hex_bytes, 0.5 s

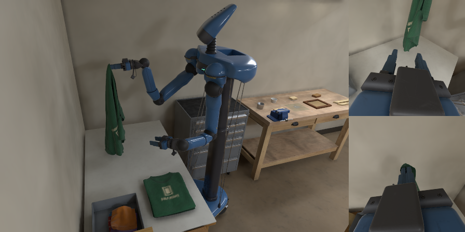R -414 446 1505, -97 7 -25, -25 0 97, 2. L -109 869 1245, -84 22 50, 51 0 86, 50. Base. Camera 1206, 1 48 88, 100 -3 0

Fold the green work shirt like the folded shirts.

800800800800800800F7180080080080080080077E800800800
